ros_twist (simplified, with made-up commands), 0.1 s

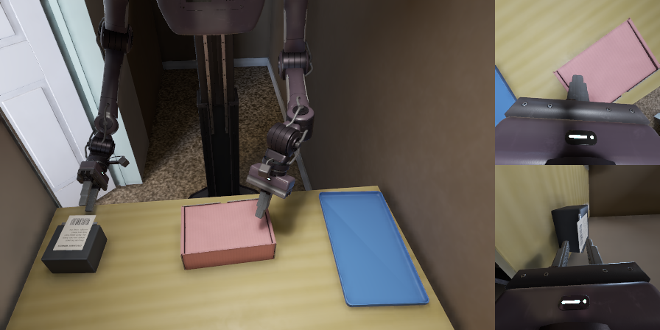R 361 -412 82, 96 -9 -26, 26 -3 96, 33. L 497 87 149, 37 -29 -88, -62 -78 0, 0. Base. Camera 1013 -12 824, -72 9 -69, 11 99 1

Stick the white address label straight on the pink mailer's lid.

right_twist: {linear: {x: 0.039, y: -0.003, z: -0.005}, angular: {x: -0.02, y: -0.04, z: 0.00}}
right_gripper: {position: 0.033}
left_twist: {linear: {x: 0.000, y: 0.000, z: 0.000}, angular: {x: 0.00, y: 0.00, z: 0.00}}
left_gripper: {position: 0.000}
cmd_vel: {linear: {x: 0.000, y: 0.000}, angular: {z: 0.00}}
